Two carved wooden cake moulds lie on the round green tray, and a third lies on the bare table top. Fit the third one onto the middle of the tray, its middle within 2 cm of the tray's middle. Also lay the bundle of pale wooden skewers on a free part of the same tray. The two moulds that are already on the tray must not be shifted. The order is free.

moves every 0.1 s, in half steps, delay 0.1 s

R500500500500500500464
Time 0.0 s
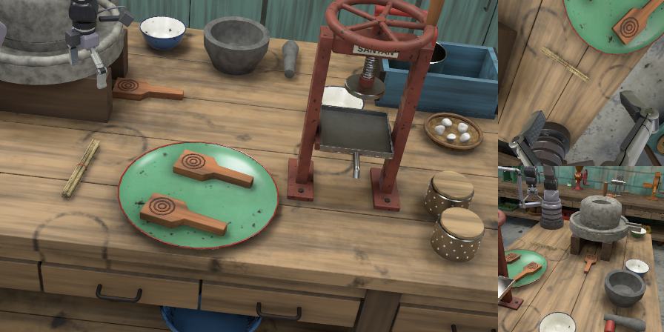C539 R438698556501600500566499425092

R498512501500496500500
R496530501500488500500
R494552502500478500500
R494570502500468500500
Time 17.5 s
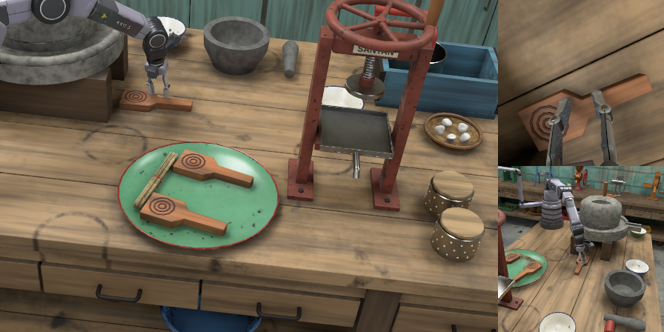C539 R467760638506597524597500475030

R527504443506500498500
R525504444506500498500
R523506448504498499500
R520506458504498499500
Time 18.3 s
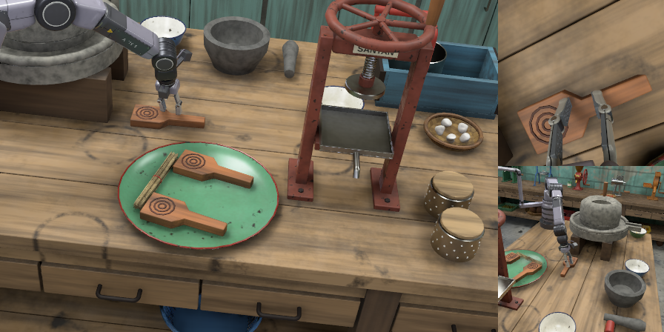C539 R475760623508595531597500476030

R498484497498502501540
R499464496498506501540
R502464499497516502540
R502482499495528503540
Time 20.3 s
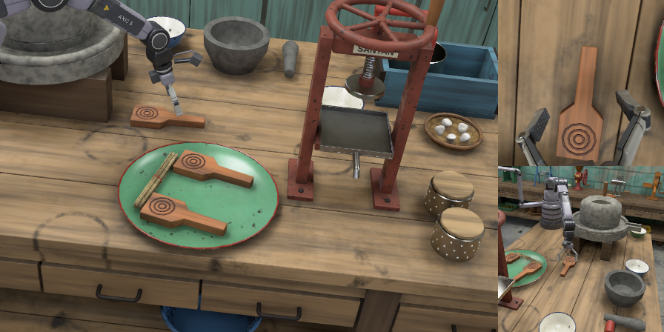C539 R478755621529596505523498403084

R504502499503536493500
R503508498503534493500
R502530499502524496500
R502550499501512497500
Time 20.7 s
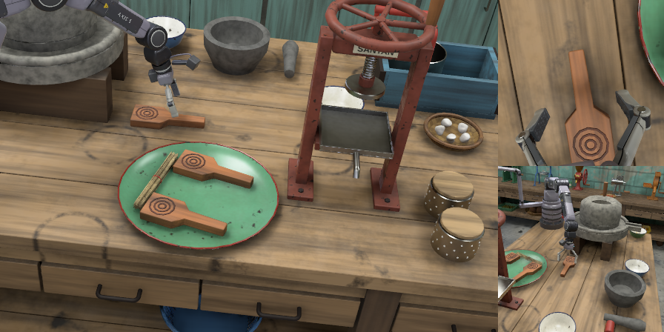C539 R478757620534594499498499400084

R502552499502506499500
R500538500
R500520500500500500500
hold
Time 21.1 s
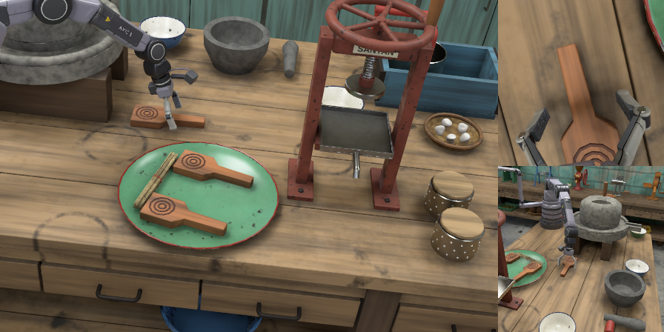C539 R478766620534594498494500400084

hold
R500498500500500500460
R500498500500500500460
R500500500500500500460
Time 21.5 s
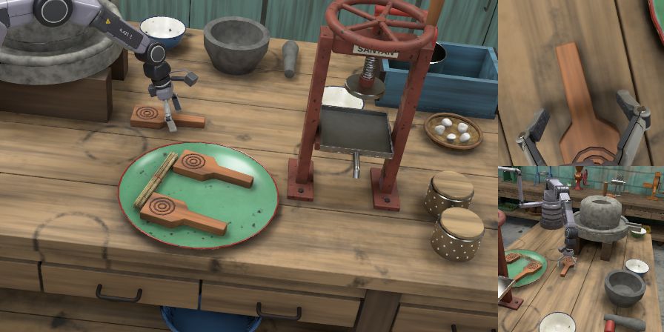C539 R478766620534594498494500400082

R500500500500500500460
R500500500500500500460
R500500500500500500460
R500500500500500500490
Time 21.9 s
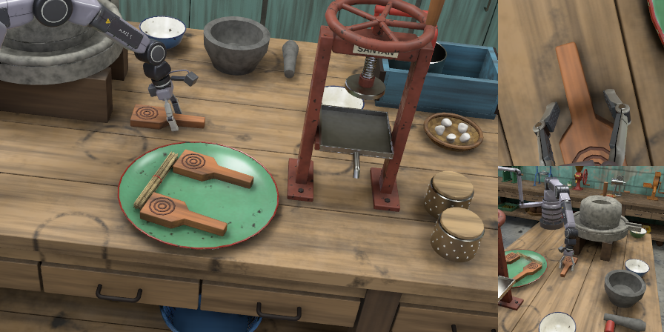C539 R478766620534594498494500400059

R500500500500500500490
R500500500500500500490
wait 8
R498500501
hold
hold
hold
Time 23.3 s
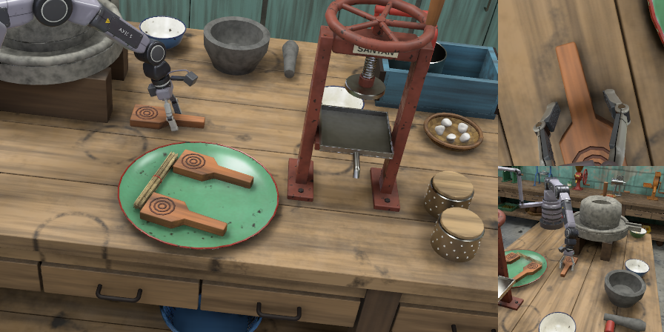C539 R478766620534594498494500400059

R500478500
R501454497
R507430486500502500500
R511424466500504500500
R521444438500508500500
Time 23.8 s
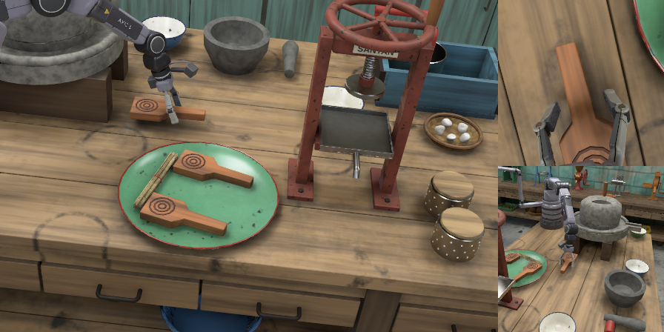C539 R479756618534594498494500400059

R529476413501510502500
R534494403501510502500
R534498400500510500500
R534500400498512501500
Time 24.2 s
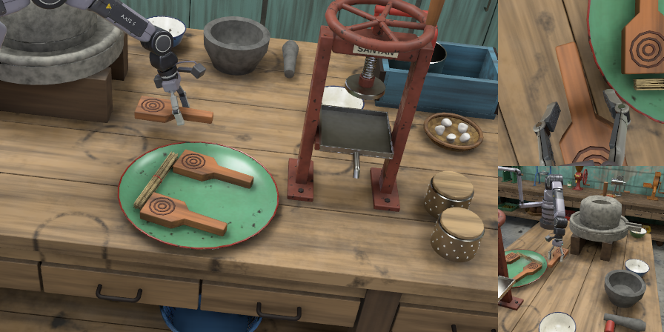C539 R485751600534594496487501401059

R532500401498512501500
R532500401500512500500
R534500403500512500500
R535502402500512500500
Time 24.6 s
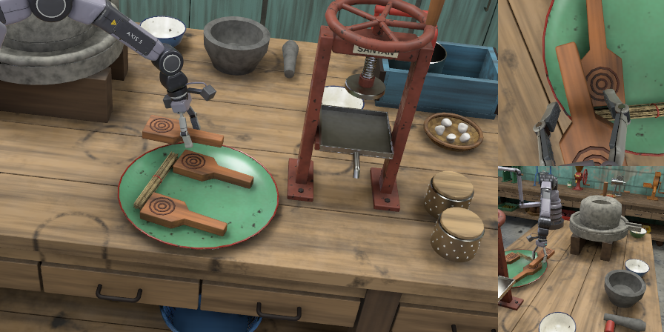C539 R492751579533594493478500402059

R534504403500510500500
R534510403500510500500
R532512408499510498500
R525514426499508498500
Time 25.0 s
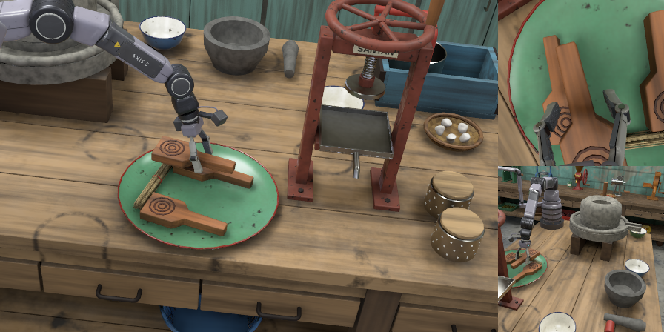C539 R500752558532594490470500405059

R516510448500506500500
R508504473
hold
hold
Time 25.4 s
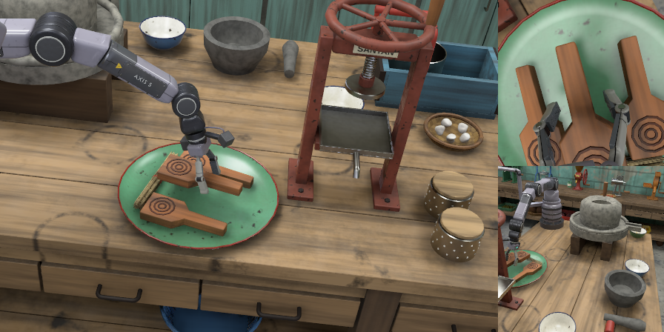C539 R503754548532594489467500406059

hold
R502518499
R502538499
R500546500500502500500
R500540500
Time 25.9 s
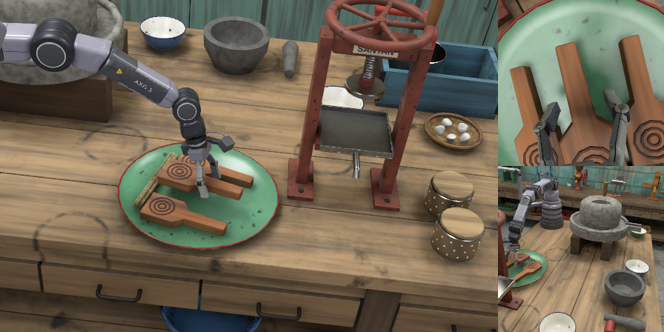C539 R503758548532594489467500406059

R500530500
R500522500
R500512500
hold
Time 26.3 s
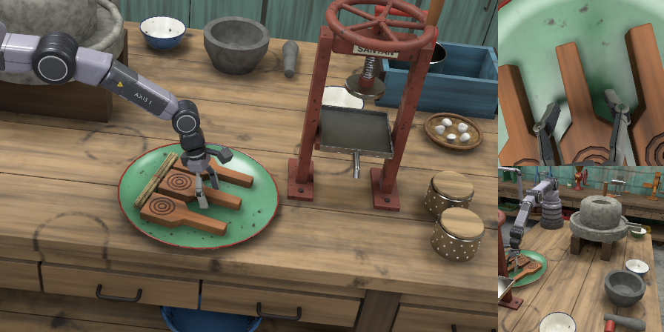C539 R503765548532594488466500406059

hold
R500500500500500500510
R500500500500500500508
hold
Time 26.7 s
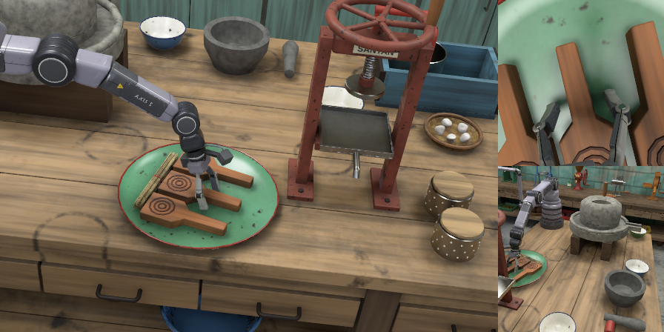C539 R503765548532594488466500406065

hold
R500498500
R500482500
R500464500
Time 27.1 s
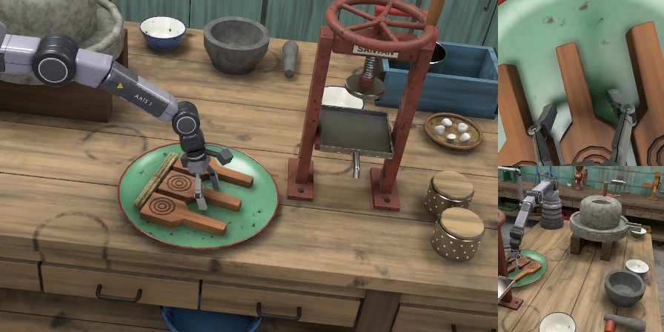C539 R503764548532594488466500406067

R500446500
R494434499
R478424500501500504500
R460422501504500509525
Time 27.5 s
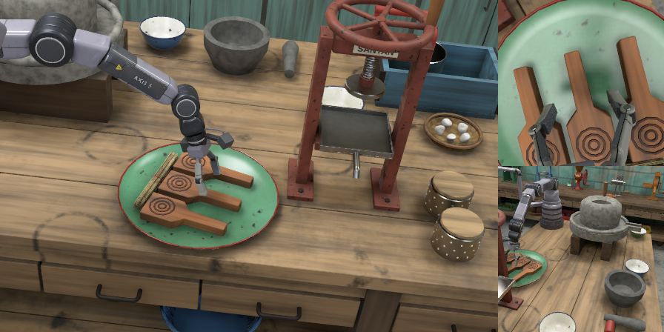C539 R502753548532594488466500406067

R441430501506500513500
R430444499506500516500
R438462501504500514500
R457476500502500511500
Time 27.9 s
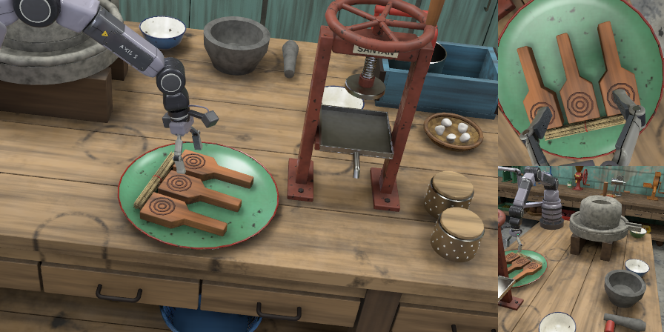C539 R490739548523597492466500406083

R477488501502500506500
hold
R500500500
hold
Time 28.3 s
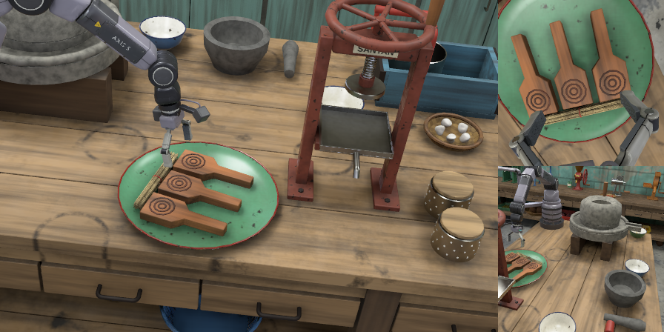C539 R485737548520598493466500406092

hold
hold
hold
hold
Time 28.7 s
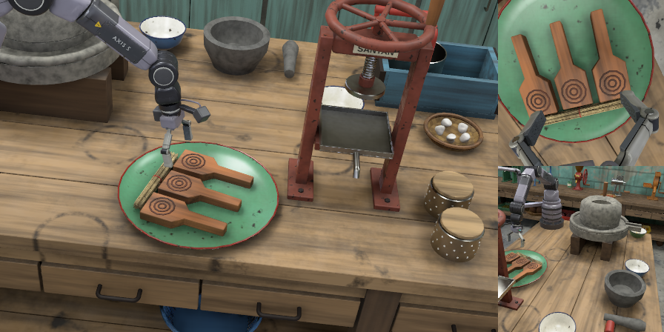C539 R485737548520598493466500406092

hold
hold
hold
hold
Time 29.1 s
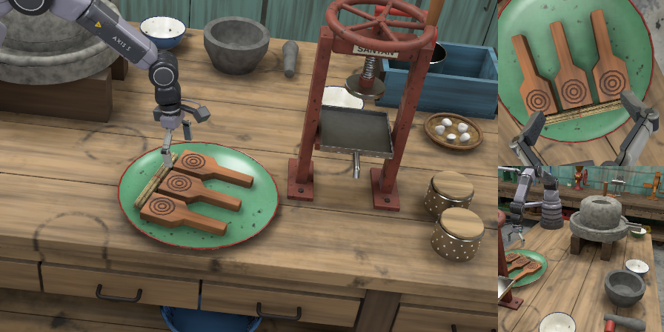C539 R485737548520598493466500406092

done
